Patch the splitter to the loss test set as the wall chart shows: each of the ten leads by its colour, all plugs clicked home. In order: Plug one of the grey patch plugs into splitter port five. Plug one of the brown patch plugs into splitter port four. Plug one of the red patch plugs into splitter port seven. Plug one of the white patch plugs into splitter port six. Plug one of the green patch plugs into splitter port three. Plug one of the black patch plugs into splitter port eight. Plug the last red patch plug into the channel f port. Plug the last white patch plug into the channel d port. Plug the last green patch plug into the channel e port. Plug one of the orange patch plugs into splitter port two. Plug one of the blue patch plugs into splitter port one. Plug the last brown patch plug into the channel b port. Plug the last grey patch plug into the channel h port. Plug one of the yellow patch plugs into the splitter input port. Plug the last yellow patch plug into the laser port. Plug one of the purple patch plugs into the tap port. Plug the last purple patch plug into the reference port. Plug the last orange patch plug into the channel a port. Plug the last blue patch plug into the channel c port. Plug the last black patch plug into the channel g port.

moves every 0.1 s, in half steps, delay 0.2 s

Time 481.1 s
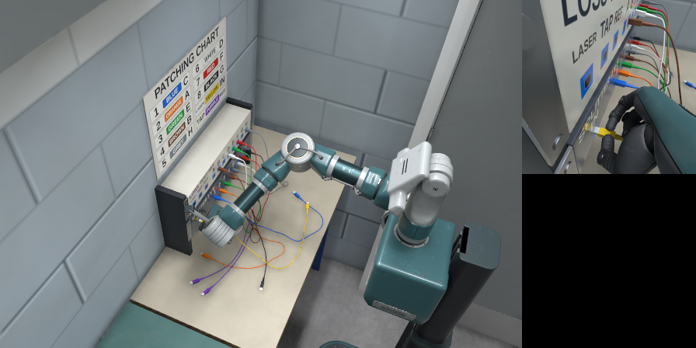C546 R468814493456586525541494591000t518536606i520556609m506545563r490543556l478542551e538739500

hold
hold
hold
hold
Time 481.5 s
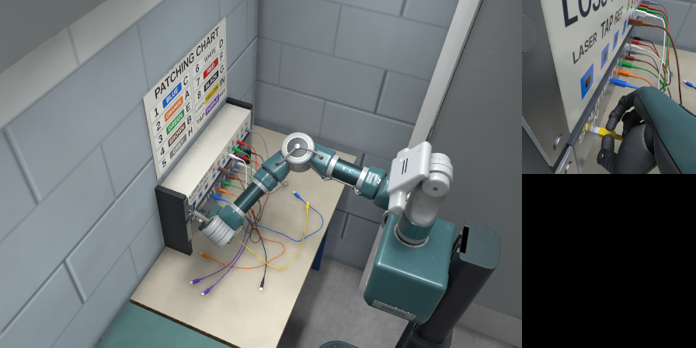C546 R468814493456586525541495591000t518537606i520556609m506545563r490543556l478542551e538739500

hold
R498498496
R497498498500502500500t503518489i503481486
R495498497500504500500t504520488i504480485
R492498498t504521487i504479484
R493500500502504501500
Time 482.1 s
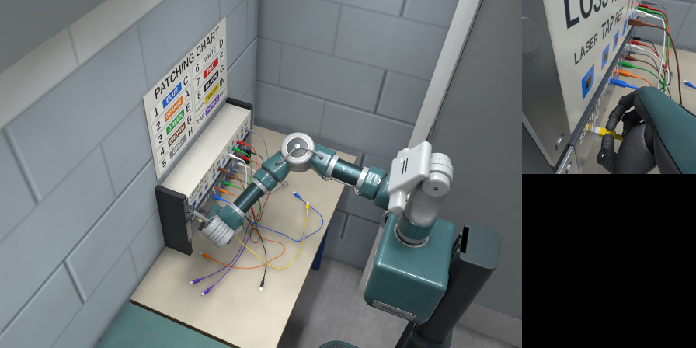C546 R468814493456586525542495591000t518537605i519556608m506545563r490543556l478542551e538740499

R492500502
R492500502500504500500
R490498501
R490498501
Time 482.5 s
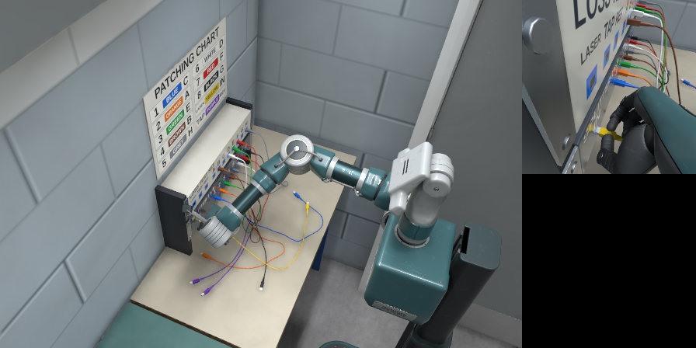C546 R467814493457586527544494590000t519537606i518556608m506545563r490543556l478542551e537740498

R487498502
hold
R486500503
hold
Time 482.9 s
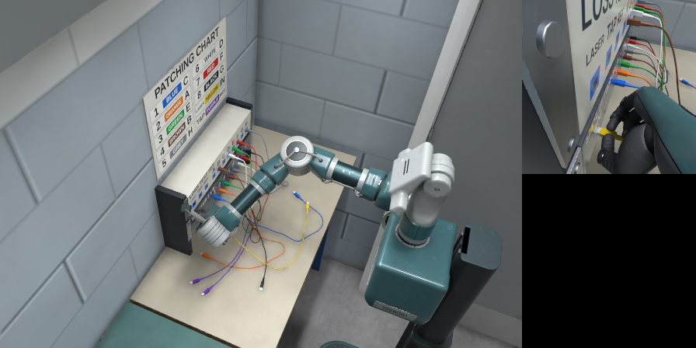C546 R467814493458586527545494589000t518537606i518556608m506545563r490543556l478542551e537741497

Rt503520487i505479485
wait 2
R493500500
R498500499
R502500497
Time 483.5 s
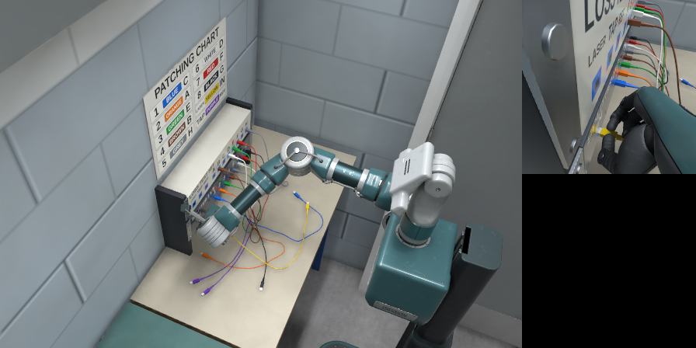C546 R466814493457586527545494589000t518537605i518557608m506545563r490543556l478542551e537741497

R505500496
R505498496
hold
hold
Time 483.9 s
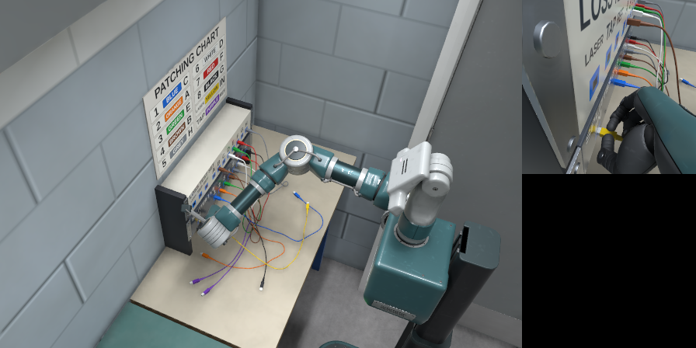C546 R467814493457586527545494589000t519537606i518556609m506545563r490543556l478542551e537740498

Rt501517489i504482488
R502500497t500513492i503486491m500501499r500501499l500501499
Rt500510495i502489494
hold
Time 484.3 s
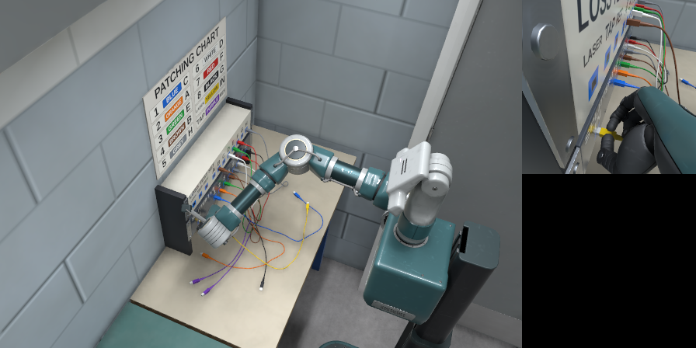C546 R467814493457586527545494589000t519537606i518556609m506545563r490543556l478542551e537740498

R502500497m500499500r500499500l501500501
hold
R502500497
hold
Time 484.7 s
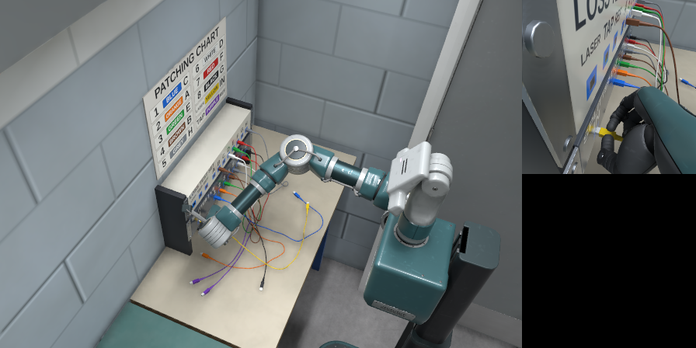C546 R467814492457586527545495589000t518537606i518556609m506545562r490543555l478542550e537740498

hold
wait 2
R500498500500502500500
hold
R497498501502504501500
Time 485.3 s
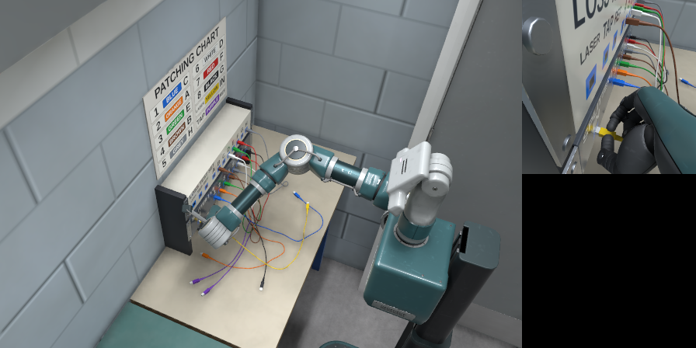C546 R467814492457586527545495589000t518537606i518556609m506545562r490543555l478542551e537740498

R496500500502504501500t501510494m500500501
R495500501500504500500t502513493i503487492l500499500
R493498500500504500500t502515491i503485490
R492498502500504500500t503517490i504483489
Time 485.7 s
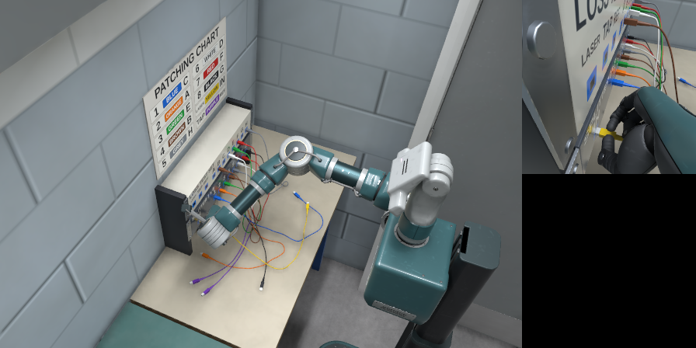C546 R467814493458586528547494588000t517536606i518557609m506545562r490543555l478542551e537741497

R492500502500504500500t503519488i504481487
R490498501t504520487i505479485
R488498500502502501500t504521486i505478484
R487500502
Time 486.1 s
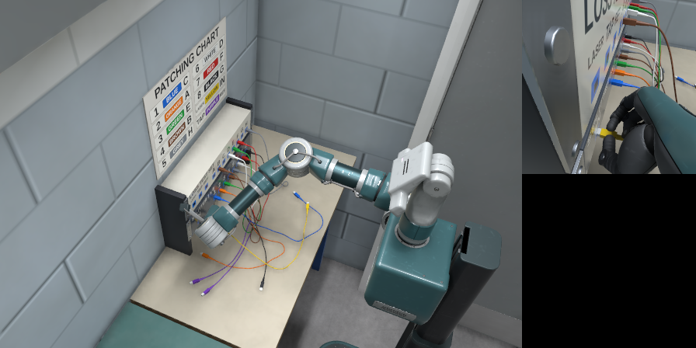C546 R467814493459586529550494587000t516537606i518557609m506545563r490543555l478542551e536741496

R486500503
R485498502
R486498501
hold
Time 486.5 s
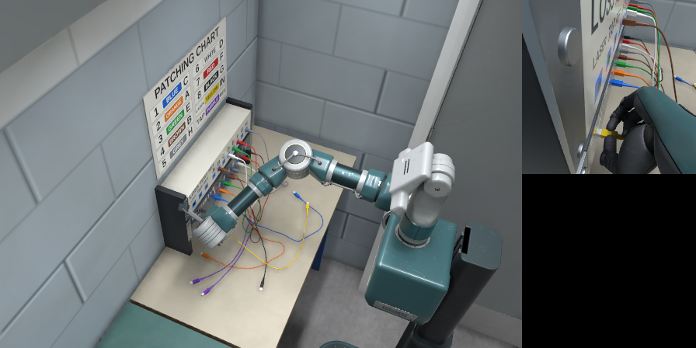C546 R466814493459586530551494586000t514537605i518557610m506545563r490543555l478542551e536742495

hold
hold
hold
hold
R497498498
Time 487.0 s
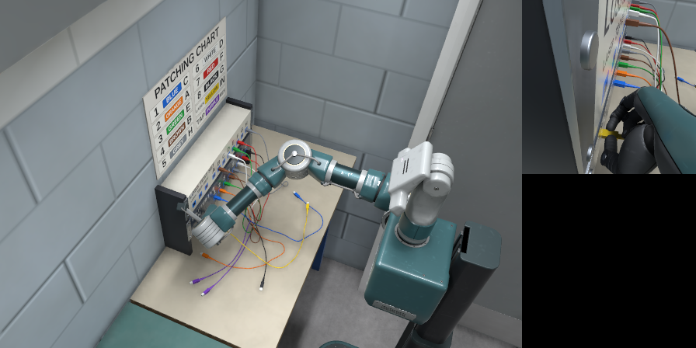C546 R465814494459586530551494586000t514538605i518557610m506545563r490543555l478542551e536742495

R498498499t507520486i505478482
R501500498500500500500
R504500498
hold
R502498497
Rt506519488i504479484
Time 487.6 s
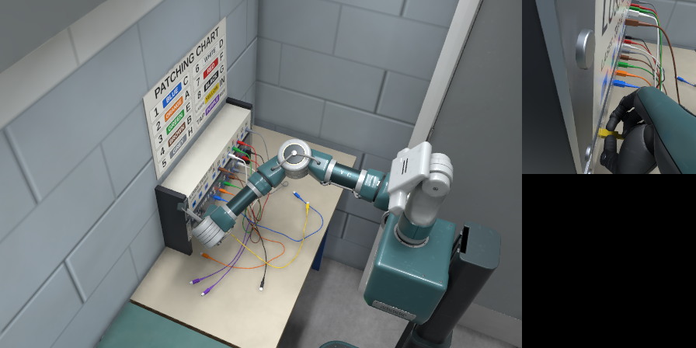C546 R465814494459586530551494586000t515537606i519557610m506545563r490543555l478542551e536742496

Rt506515491i504483487m500500499
Rt505511495i502487491m500501498r500501499l500501499
Rt505509495i502488492m500501499r500501500l500501500
Rt504511494i502487491
R497496501t504513493i501485490l501500501
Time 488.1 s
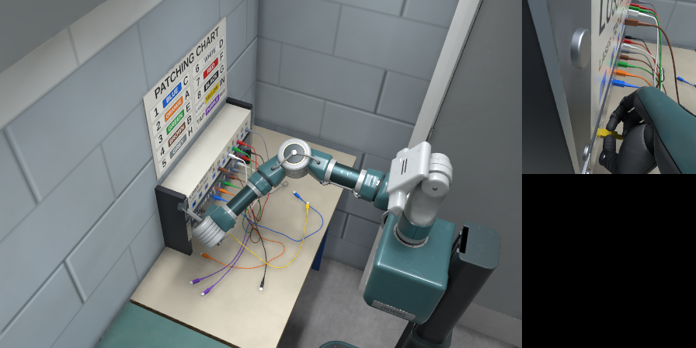C546 R466814493459586530550494586000t516537606i519557610m506545562r490543555l478542550e536741496

Rt504515491i502483488m500499501
Rt505517489i503482486r500499500
Rt506519488i504480485
Rt506521486i505478483
R501498498504502498500t503512494i502488493
